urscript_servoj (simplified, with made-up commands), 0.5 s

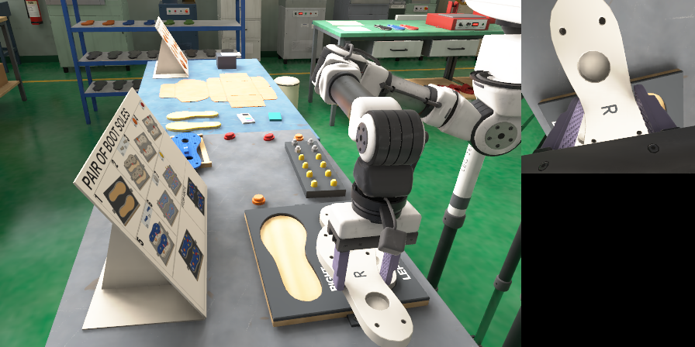R joints 16 108 -87 100 -72 89 -5, 645 295 104, 0 0 -100, 100 -1 0, 62. Torso joints 575. Base. Camera 875 689 510, -16 -86 -48, -98 18 2
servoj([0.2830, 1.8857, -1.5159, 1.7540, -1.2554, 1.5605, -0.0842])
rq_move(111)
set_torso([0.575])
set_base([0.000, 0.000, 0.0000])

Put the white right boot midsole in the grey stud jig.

servoj([0.5669, 1.8519, -1.4929, 1.7955, -1.2788, 1.5841, -0.3313])
rq_move(134)
